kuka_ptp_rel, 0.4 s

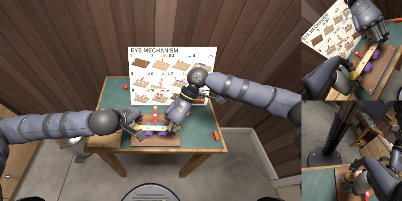R joints 67 41 -82 103 109 -81 -83, 391 -108 952, 0 0 -100, -76 65 0, 40, tips 15 19 124, 24 74 125, 6 74 125, -10 40 66, -21 39 59. L joints 54 43 -81 136 28 -80 64, 391 70 953, -1 0 -100, -90 43 1, 40, tips 15 -19 124, 24 -74 125, 7 -74 125, -10 -40 66, -22 -39 59. Torso joints 768. Base. Head 0 52. Camera 126 1 1472, 61 0 -79, 0 -100 0

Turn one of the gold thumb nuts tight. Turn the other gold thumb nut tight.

R: PTP_REL {A1 -0.72, A2 4.52, A3 0.99, A4 0.30, A5 0.88, A6 -1.80, A7 -3.91}
R: GRIP(39.7)
L: PTP_REL {A1 0.04, A2 -0.15, A3 0.00, A4 -0.13, A5 0.05, A6 -0.06, A7 -0.02}
